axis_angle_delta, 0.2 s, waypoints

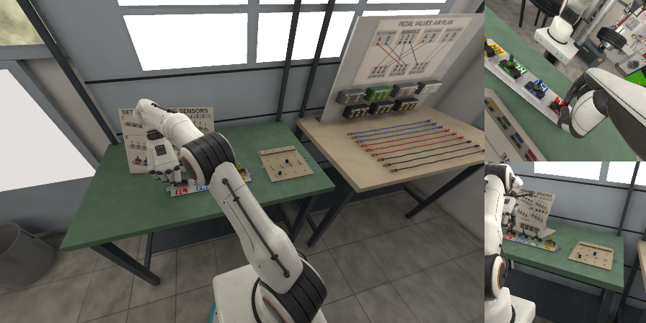R 561 253 914, 0 -2 -100, -99 -11 0, 0, tips 24 51 153, 26 81 156, 9 64 89, -14 60 80, -31 59 72. Base. Camera 20 133 1492, 68 -21 -70, -30 -95 0

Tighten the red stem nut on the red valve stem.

position: 0.0 0.1 0.1; rotation: 0.31 0.02 -0.95 3.1; gripper: 0.3; thumb: 0.0 -0.3 0.0; index: 0.0 0.3 0.0; middle: 0.0 -0.1 0.0; ring: 0.0 0.0 0.0; little: 0.1 -0.1 0.1
base: 0.0 0.0 0.0
